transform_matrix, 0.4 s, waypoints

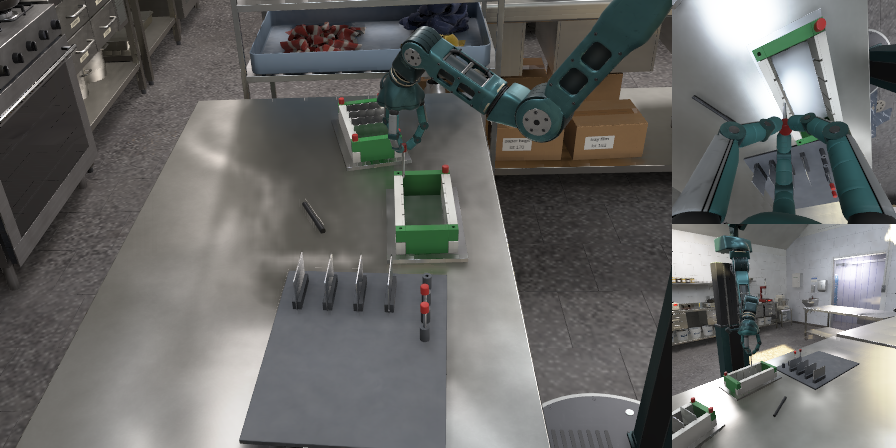R 498 -242 196, -1 2 -100, -62 78 2, 9, tips 0 -11 151, 12 7 151, -12 7 151. Base. Camera 490 1200 953, 9 -83 -55, -100 -7 -6
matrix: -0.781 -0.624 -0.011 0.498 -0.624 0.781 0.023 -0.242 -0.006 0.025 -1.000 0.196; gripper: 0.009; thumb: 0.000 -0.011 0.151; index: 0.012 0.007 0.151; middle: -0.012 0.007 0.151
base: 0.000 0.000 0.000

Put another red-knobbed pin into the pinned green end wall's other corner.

matrix: -0.876 -0.482 -0.007 0.510 -0.482 0.876 0.026 -0.331 -0.006 0.026 -1.000 0.167; gripper: 0.000; thumb: 0.000 0.005 0.141; index: -0.009 -0.006 0.136; middle: 0.010 -0.006 0.136
